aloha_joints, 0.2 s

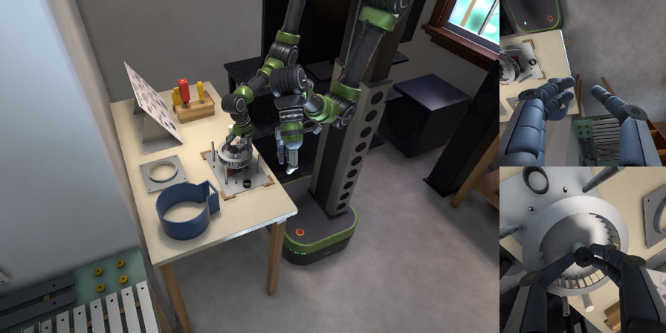R joints -29 13 73 17 -101 51, 478 3 914, 27 -11 -96, 90 -34 29, 20, tips 0 -19 145, 12 18 146, -12 19 146. L joints 19 16 120 -35 -108 -141, 483 421 1209, 0 0 -100, 23 97 0, 25, tips 0 22 146, 12 -20 147, -12 -20 147. Torso joints 823. Base. Camera 853 983 1867, -29 -64 -71, -91 40 1
[0.328, 0.271, 2.088, -0.606, -1.876, -2.461, 0.20, 0.000, 0.022, 0.146, 0.012, -0.020, 0.147, -0.012, -0.020, 0.147, -0.512, 0.221, 1.277, 0.305, -1.762, 0.895, 0.16, 0.000, -0.019, 0.145, 0.012, 0.018, 0.146, -0.012, 0.019, 0.146, 0.823, 0.000, 0.000, 0.000]

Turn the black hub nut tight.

[0.327, 0.271, 2.090, -0.607, -1.877, -2.461, 0.20, 0.000, 0.022, 0.146, 0.012, -0.020, 0.147, -0.012, -0.021, 0.147, -0.508, 0.215, 1.286, 0.405, -1.520, 1.518, 0.05, 0.000, -0.005, 0.140, 0.012, 0.009, 0.144, -0.012, 0.010, 0.143, 0.823, 0.000, 0.000, 0.000]
